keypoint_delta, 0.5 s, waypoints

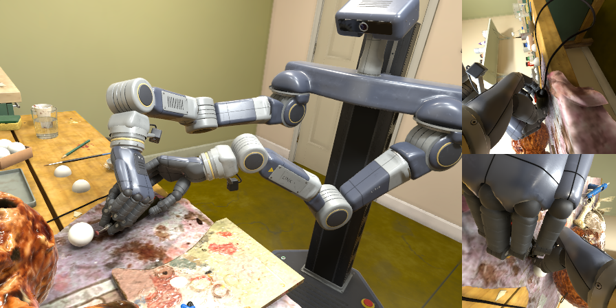R -185 353 475, -51 80 -32, 80 30 -52, 0, tips 15 36 124, 16 56 126, 6 44 71, -10 40 63, -21 39 56. L -138 353 549, -53 52 -67, 83 15 -54, 29, tips 15 -26 124, 21 -71 125, 3 -69 124, -12 -66 122, -28 -68 109. Camera 1175, 4 38 92, 100 -10 0

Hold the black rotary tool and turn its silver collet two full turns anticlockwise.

R438510547611498413616465409t501507498i501492497m500500496r499502497l500501498 L499505500490500508515505492t505481495i500516496m500504499r500499500l500500500
